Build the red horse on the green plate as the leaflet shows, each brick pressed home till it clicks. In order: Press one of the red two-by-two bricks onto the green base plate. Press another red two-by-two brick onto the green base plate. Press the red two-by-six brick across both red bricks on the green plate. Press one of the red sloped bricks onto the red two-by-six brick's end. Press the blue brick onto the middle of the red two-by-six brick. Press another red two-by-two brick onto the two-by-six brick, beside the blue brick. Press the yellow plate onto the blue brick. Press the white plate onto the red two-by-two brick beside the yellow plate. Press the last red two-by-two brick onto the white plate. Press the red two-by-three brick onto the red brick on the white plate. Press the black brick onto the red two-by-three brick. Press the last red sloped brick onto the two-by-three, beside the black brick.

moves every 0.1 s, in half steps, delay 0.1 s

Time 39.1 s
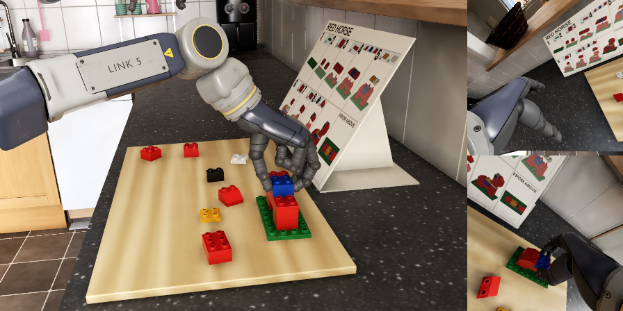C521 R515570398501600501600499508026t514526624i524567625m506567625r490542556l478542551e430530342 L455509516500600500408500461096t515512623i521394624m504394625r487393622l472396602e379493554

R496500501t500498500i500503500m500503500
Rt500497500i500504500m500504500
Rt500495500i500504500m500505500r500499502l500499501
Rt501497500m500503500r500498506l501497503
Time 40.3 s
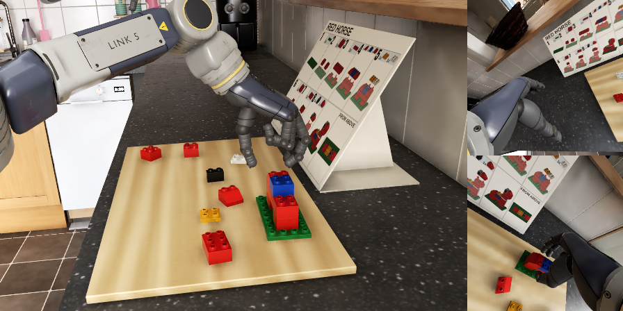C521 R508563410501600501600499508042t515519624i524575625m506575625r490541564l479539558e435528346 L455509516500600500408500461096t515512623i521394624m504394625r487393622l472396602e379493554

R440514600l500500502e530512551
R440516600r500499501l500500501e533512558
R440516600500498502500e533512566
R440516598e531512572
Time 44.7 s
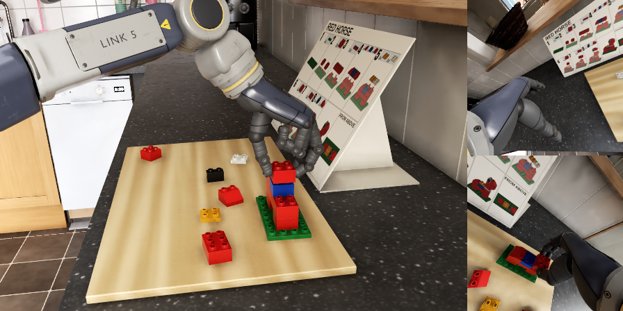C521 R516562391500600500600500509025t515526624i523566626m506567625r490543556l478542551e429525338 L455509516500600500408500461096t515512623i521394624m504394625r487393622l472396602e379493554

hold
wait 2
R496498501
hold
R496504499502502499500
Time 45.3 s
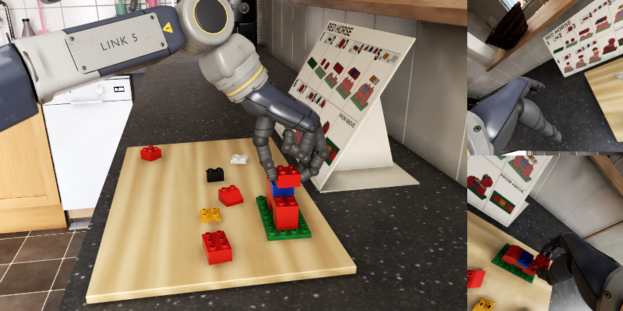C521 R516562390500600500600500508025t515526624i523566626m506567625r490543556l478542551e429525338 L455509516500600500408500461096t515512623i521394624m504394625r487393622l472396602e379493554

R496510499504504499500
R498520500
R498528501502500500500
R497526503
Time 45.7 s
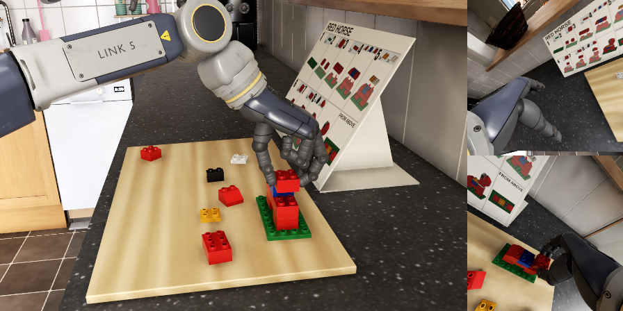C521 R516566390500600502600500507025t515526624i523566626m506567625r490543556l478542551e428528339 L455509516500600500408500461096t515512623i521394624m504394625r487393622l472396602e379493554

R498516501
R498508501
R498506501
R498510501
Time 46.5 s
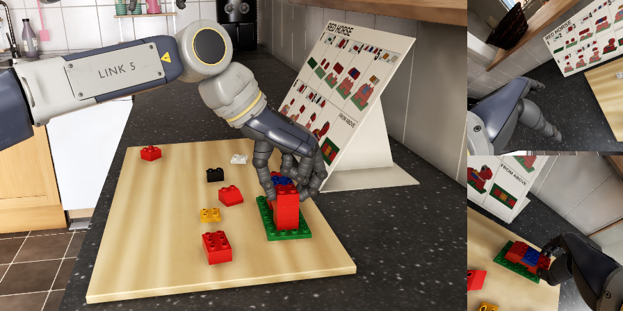C521 R516570390501600503600499507025t515526624i523566626m506566624r490543556l478542551e427530340 L455509516500600500408500461096t515512623i521394624m504394625r487393622l472396602e379493554

hold
R498524500
hold
R496522499t503526491i499486496m500489496
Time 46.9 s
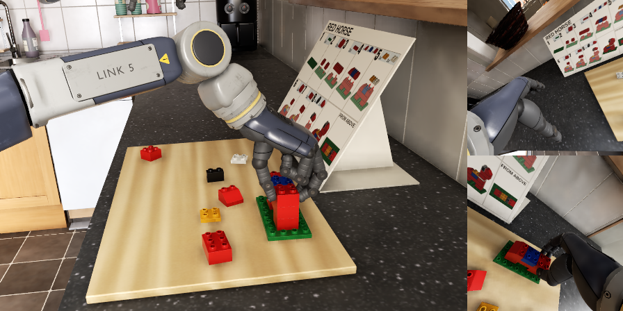C521 R516571390501600503600499507025t515526624i523566625m506566624r490543556l478542551e427530340 L455509516500600500408500461096t515512623i521394624m504394625r487393622l472396602e379493554

R496512499t501509498i500496499m500496499
R496500499t500499500i500501500m500501500e503492497
R496498501t500498500i499502500m500502500
Rt500497500i499503500m500503500
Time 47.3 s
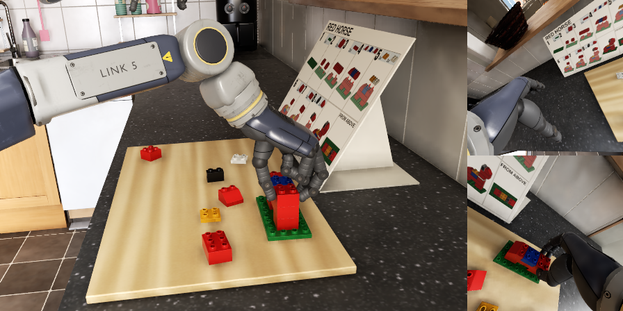C521 R516571390500600503600500507030t515523624i523568626m506568624r490543556l478542551e427529339 L456510516500600500408499461096t515512623i521394624m504394625r487393622l472396602e379493554

Rt500497500i500504500m500504500
Rt500497500i500504500m500505501r500500503l500499504
Rt500499500m500502501r500499504l500499503
R498496500t500497500i500505500m500504501r500498507l501498506
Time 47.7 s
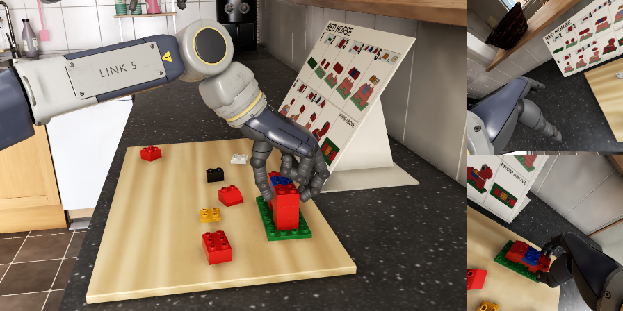C521 R516570390500600503600500507037t514520624i523572626m506573625r490542559l478541553e427529339 L455509516500600500408500461096t515512623i521394624m504394625r487393622l472396602e379493554

R500480500t501496500i501505500m500504500r500499504l500499503
R498462500r499500503l500500503
R496456501t500499500r500500502l500500502
R498462501r500499503
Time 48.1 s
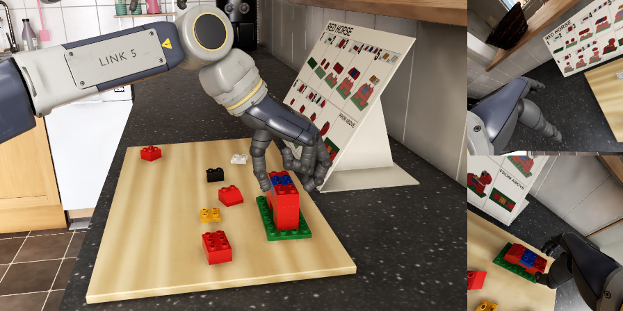C521 R516564390500600503600500507045t515517624i524577626m506577625r490541564l478540558e428527338 L455509516500600500408500461096t515512623i521394624m504394625r487393622l472396602e379493554

R498478501r500500502
Rr500500501l501500501
Rr500500501
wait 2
Rt500497501i499504501m500496498
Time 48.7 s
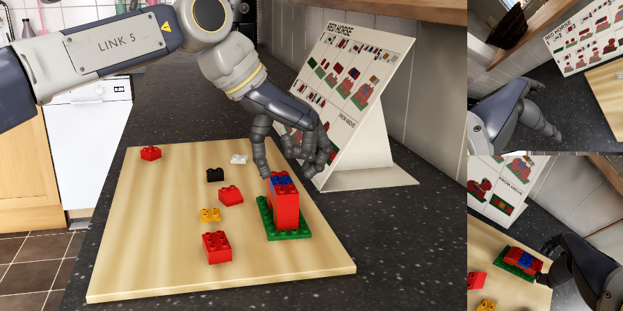C521 R516561390500600503600500507045t515517624i524577626m506577625r490540566l479539559e429526338 L455509516500600500408500461096t515512623i521394624m504394625r487393622l472396602e379493554

Rt500488502i497514502m499480487
Rt500478501i495522500m499472472
Rt501476498i493522497m500474459
Rt500483497i494513496m501488466
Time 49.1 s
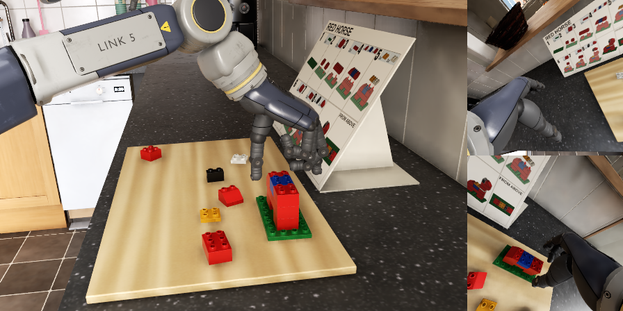C521 R516562390500600503600500507063t515496625i519600626m505547595r490540566l479539559e429526338 L455509516500600500408500461096t515512623i521394624m504394625r487393622l472396602e379493554

Rt500492498m501496483
Ri499503499m500499494
Rm500500496
hold
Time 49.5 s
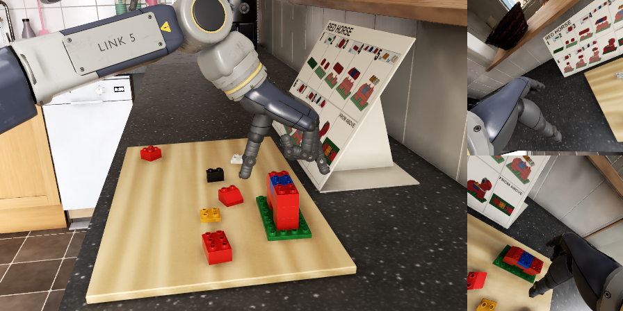C521 R516562390500600503600500507071t515488623i515604624m506543576r490540566l479539559e429526338 L455509516500600500408500461096t515512623i521394624m504394625r487393622l472396602e379493554

R491498502t500512501i500490501
R480500505t500516501
R459502514498498500500t500514498i500488500e486506490
R432504524t500510493i500488490e475510485
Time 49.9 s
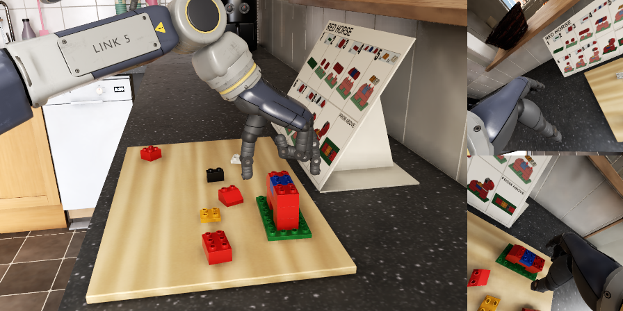C521 R512562392500600502600500508050t515503624i515593625m506544574r490540566l479539559e427527337 L455509516500600500408500461096t515512623i521394624m504394625r487393622l472396602e379493554

R417510528498496500500t501511485i500487485
R415522528498496500500t501510485i501489484
R424538524498496501500t500507493i500496496
R439550522t499506498i500495499m500500499r500500499l500500499
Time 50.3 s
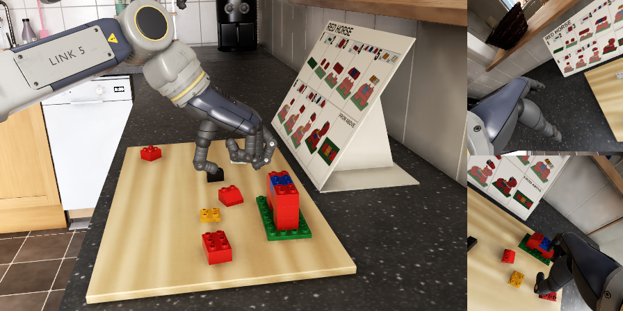C521 R494567397500600501599500510030t516516609i516578609m506544574r490540566l479539559e418533335 L455509516500600500408500461096t515512623i521394624m504394625r487393622l472396602e379493554

R457546516t500501498i500498498m500499500r500499500l500500501e472526503
R473530510500498500500t500501499i500498499r500500499l500499500
R484514504t501510496i502490495m500500498r500500498l500500498
Rt500500499i500500499m500501500r500501500l501500500
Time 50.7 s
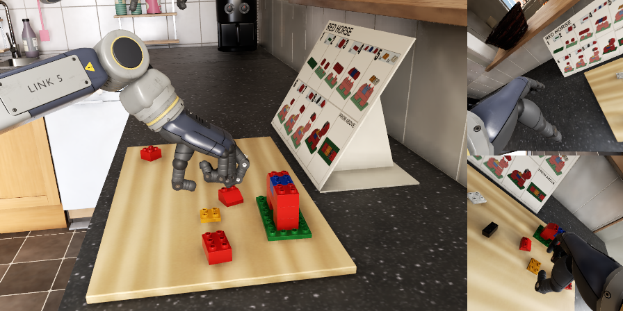C521 R487575400500600500599500511022t516520607i516572608m506543573r490540565l479539559e412537335 L455509516500600500408500461096t515512623i521394624m504394625r487393622l472396602e379493554

Rm500500501r500500501l500500501
hold
hold
R498518500
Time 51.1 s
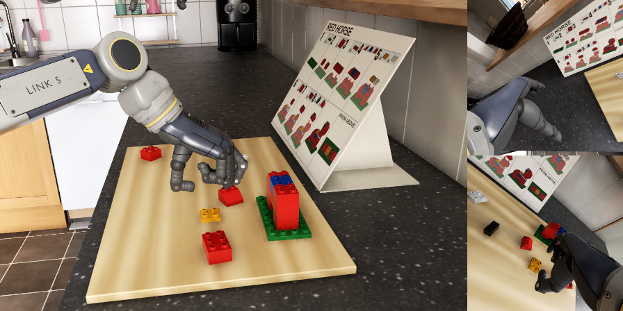C521 R487575400500600500599500511026t516518607i516575608m506543574r490540566l478539559e412537335 L455509516500600500408500461096t515512623i521394624m504394625r487393622l472396602e379493554

R498536501
R498546501
R498550500t501505500i501496500
R498540500i501495500e492510506
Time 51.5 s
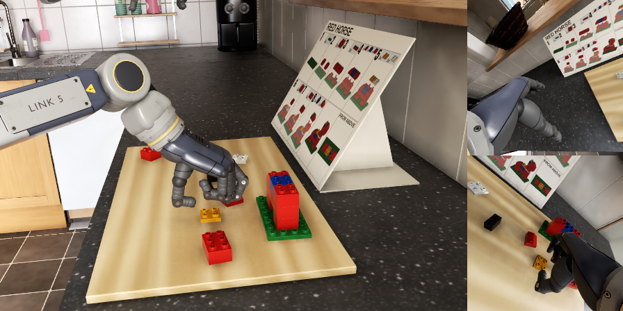C521 R487584400500600500599500511025t516519607i516574608m506543574r490540566l478539560e409542337 L455509516500600500408500461096t515512623i521394624m504394625r487393622l472396602e379493554

R498524500i501495500
R498510500i500495500
R496506499i500495501
Rt500502500i500496501
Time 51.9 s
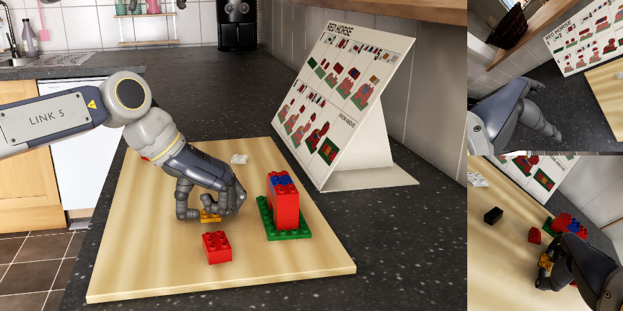C521 R487587400500600501599499511018t517523606i517568607m506543574r490540566l478539560e408542338 L455509516500600500408500461096t515512623i521394624m504394625r487393622l472396602e379493554

Ri500500501
Rt500503499i500498499m500500499r500500499
Rt501506498i501494498m500500497r500500497l501500497
Rt501508498i502491497
R498502500t501507498m500500497r500500497
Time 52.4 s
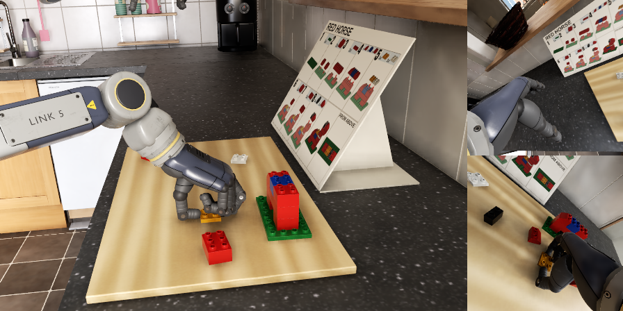C521 R487587400500600501599500511015t517525606i518567607m506543572r490540564l479539557e408542338 L455509516500600500408500461096t515512623i521394624m504394625r487393622l472396602e379493554

R500492500t500508498i501490497m500500497r500500497l501501497
R504474499m500500497r500500497
R523446498t500508497m500500497r500500497l500500498
R544424497498502500500m500500497r500500497l500500498
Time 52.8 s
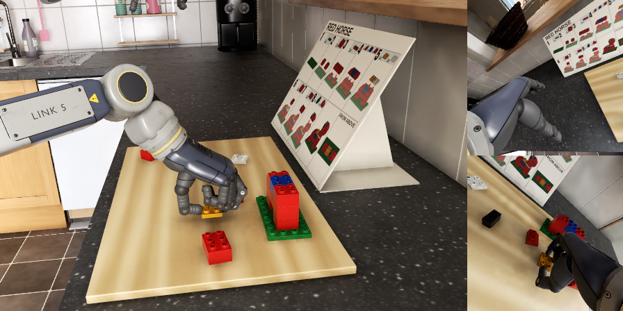C521 R490581400500600500599500511015t517525607i517567608m506543568r490540560l479540554e412540337 L455509516500600500408500461096t515512623i521394624m504394625r487393622l472396602e379493554

R563424495e571450504
R578434495500502500500m500500497r500501498l500501498e572448510
R584458494e564460518
R580482495500502498500e552474523
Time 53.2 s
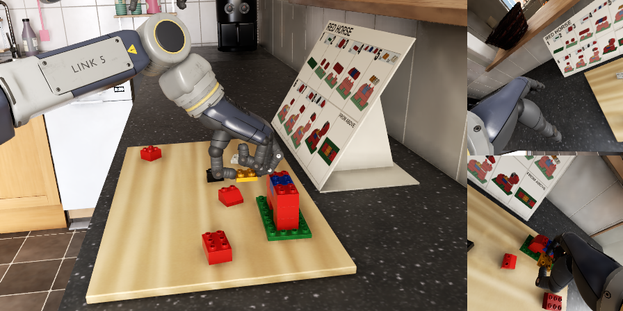C521 R507568399499600500600501510015t517525607i517567608m506543565r491541557l479541552e427530339 L455509516500600500408500461096t515512623i521394624m504394625r487393622l472396602e379493554

R557496496500502498500m500501498r499501499l500501499e534484519
R530500497500502498500
R509500498
Ri502490496m500501500r500502499
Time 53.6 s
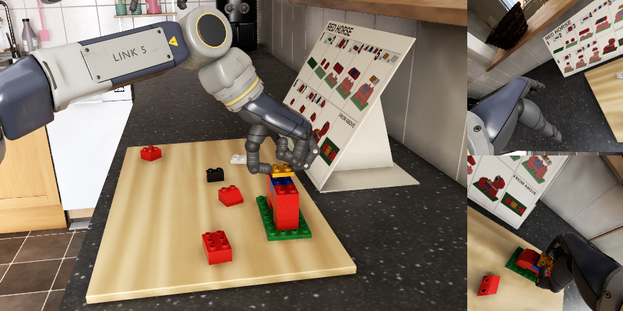C521 R516568398500600500600500508016t517525607i517567608m506544563r490541557l478541551e432527342 L455509516500600500408500461096t515512623i521394624m504394625r487393622l472396602e379493554

hold
hold
R498506500506498501500
R498512500512498503500
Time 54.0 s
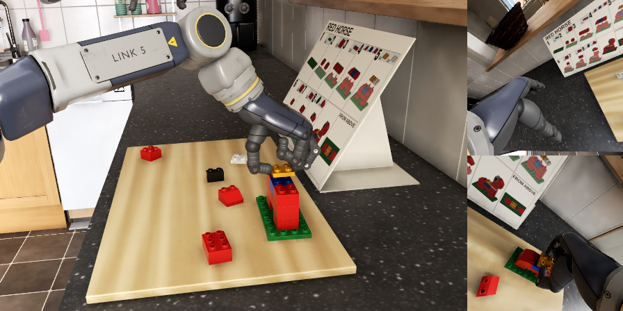C521 R515568398500600502600500509016t517525607i518567608m506545563r490543556l478542551e431528342 L455509516500600500408500461096t515512623i521394624m504394625r487393622l472396602e379493554

R499510498
R498506500
R498504501
R498506501500500500500
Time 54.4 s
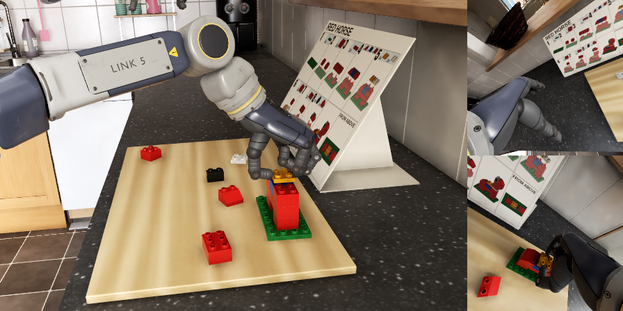C521 R516570398499600505600500509016t517525607i518567608m506545563r490543556l478542551e430529342 L455509516500600500408500461096t515512623i521394624m504394625r487393622l472396602e379493554

R498510501
R498514500
R498512500
hold
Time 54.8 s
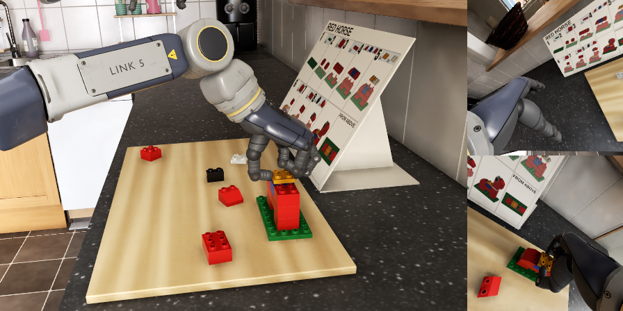C521 R515571398499600505600500509015t517525606i518566607m506545563r490543556l478542551e430530342 L455509516500600500408500461096t515512623i521394624m504394625r487393622l472396602e379493554

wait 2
R498502500t500504499i500495499
R498500500t500500499i500499500
R498500500t500498500i500501500
Rt499497500i500502499
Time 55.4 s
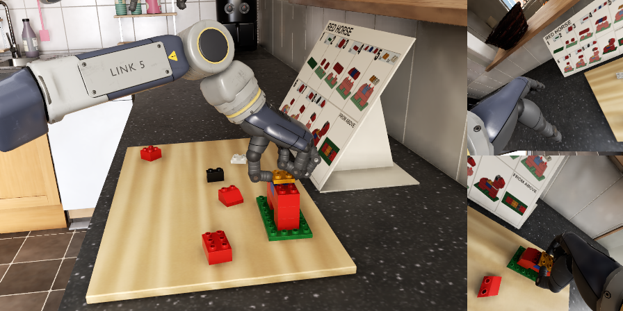C521 R516571398499600505600501509016t517525606i517567607m506545563r490543556l478542551e430530342 L455509516500600500408500461096t515512623i521394624m504394625r487393622l472396602e379493554

Rt499496501i500503500
Rt499497500
Ri500503500m500499502r500499501l500499501
R496494501m500499505r500499502l501498503
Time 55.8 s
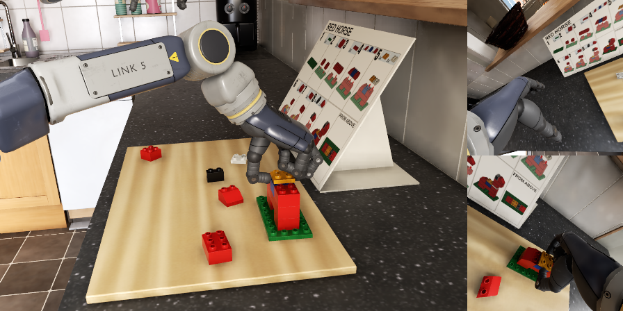C521 R516571398499600505600501509022t516521606i517570607m506545563r490543556l478541551e430530342 L455509516500600500408500461096t515512623i521394624m504394625r487393622l472396602e379493554

R496482501i499502500m500498507r500498506l501498505
R494472500m500499507r500499504
R478476499496500499500m500500506
R464488495490500498500r500498503l500500502
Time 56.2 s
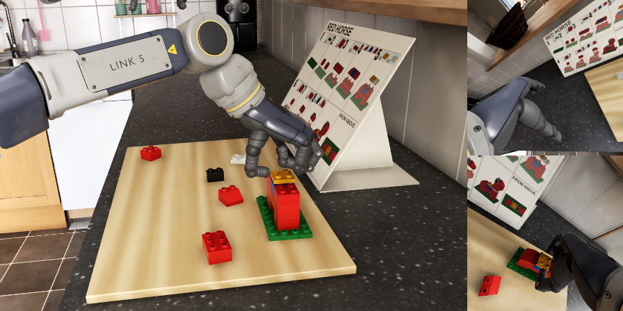C521 R515567398499600505600501509022t516521606i517573607m506543571r490541561l479539556e429529341 L455509516500600500408500461096t515512623i521394624m504394625r487393622l472396602e379493554

R468502496492500498500r500498503e490498489
R480510499496500499500r500499503l500500502
R490514499l500500502
R496516499r500501501
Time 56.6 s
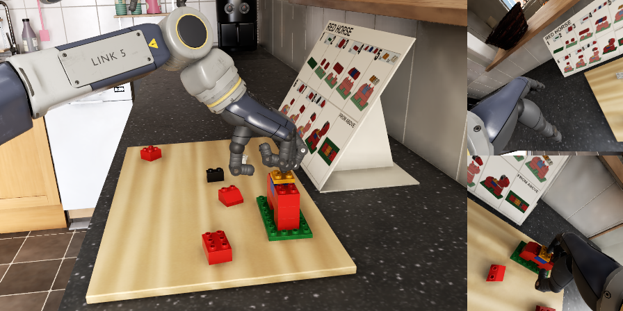C521 R509568397500600500600500509022t516521606i517573607m506544574r490539564l479539558e427530339 L455509516500600500408500461096t515512623i521394624m504394625r487393622l472396602e379493554

R498518500i500500501r500501501
R498524500r500501501
R498528500
R496530499i499502503
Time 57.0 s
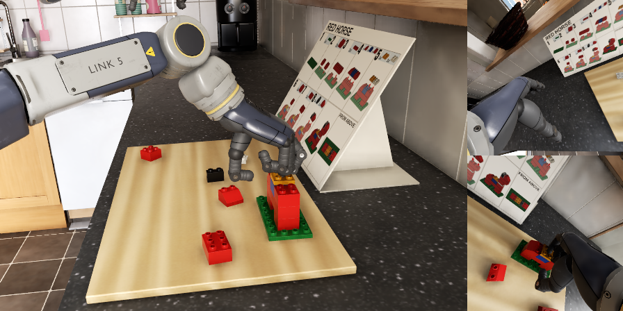C521 R510570397502600500600498509022t516521606i517571605m506544574r490540566l478539559e426531340 L455509516500600500408500461096t515512623i521394624m504394625r487393622l472396602e379493554

R496530499i499503504
Ri499503505
Ri499504505
Ri499504506
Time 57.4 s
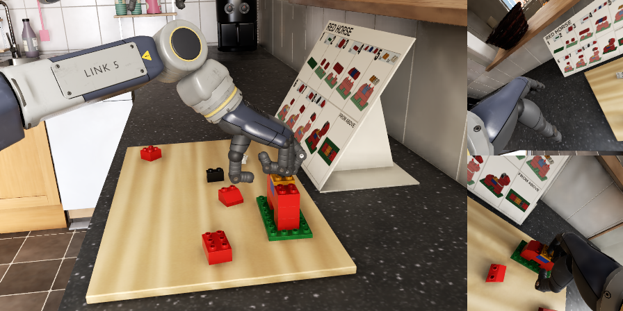C521 R510570397504600501599496509021t516521606i517571605m506544574r490540566l478539559e425532340 L455509516500600500408500461096t515512623i521394624m504394625r487393622l472396602e379493554

hold
R494522499i498505507
R494516499i498506507
R496510499
R494506499i498506505
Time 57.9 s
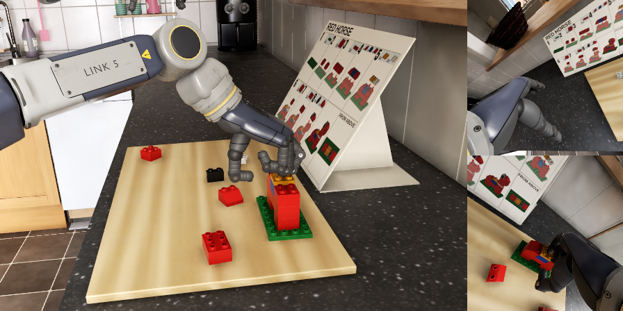C521 R509570397503600501600497509022t516521606i517571607m506544574r490540566l478539559e426531340 L455509516500600500408500461096t515512623i521394624m504394625r487393622l472396602e379493554

R492502498i498507505
R494500499i499507504
R496498499
R496494499t500498500i499508501
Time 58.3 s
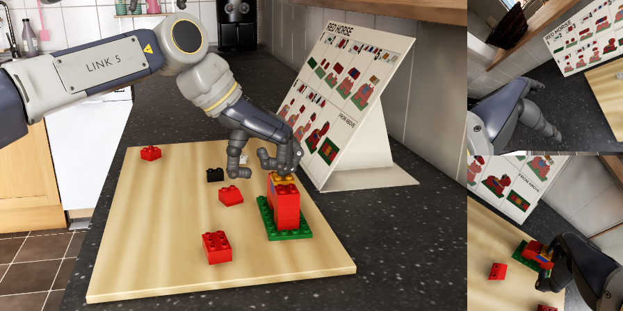C521 R509568397501600500600499509023t516521606i516574611m506544574r490540566l478539559e426531339 L455509516500600500408500461096t515512623i521394624m504394625r487393622l472396602e379493554

R498482500
R499470506i499504498e516478500
R493474527500504500500i501497497
R489488553500506500500i501495497
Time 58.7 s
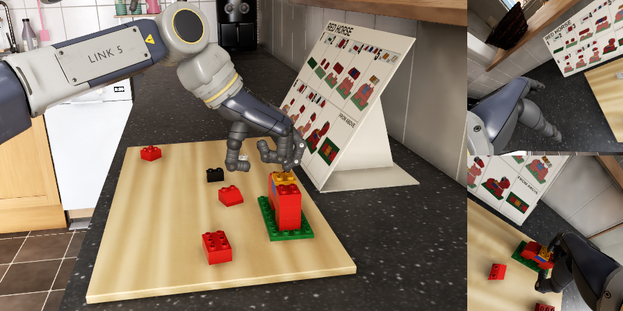C521 R508564398500600500600500509028t516519606i515581610m506544574r490540566l478539559e429528340 L455509516500600500408500461096t515512623i521394624m504394625r487393622l472396602e379493554

R485508583500510500500
R483524609500514500500i500498499e555508569
R482530621500516500500e559506585
R482530621500516500500e555508594
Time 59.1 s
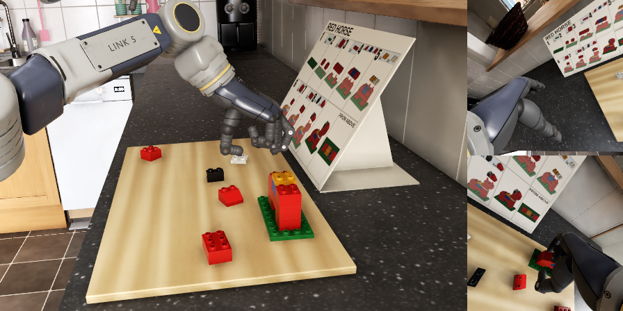C521 R506567418500600500600500500026t516519606i516576608m506544574r490540566l478539559e440529354 L455509516500600500408500461096t515512623i521394624m504394625r487393622l472396602e379493554

R480530621500516500500e548508603
R480530619500516500500e541506609
R482528613500514500500e530502609
R483524601500512500500e520498602
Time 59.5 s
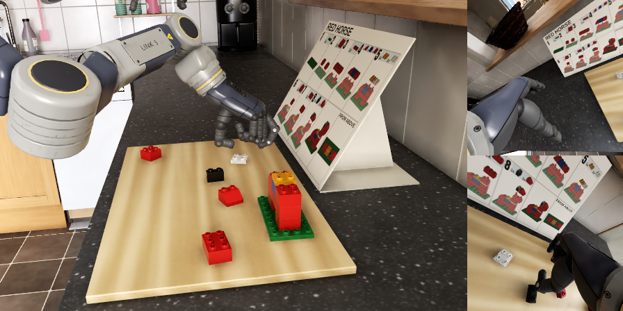C521 R502574445500600500599500488026t516519606i516576608m506544574r490540566l478539559e449531377 L455509516500600500408500461096t515512623i521394624m504394625r487393622l472396602e379493554

R488516571500508498500e511498573
R493508537500504498500
R497502514
hold
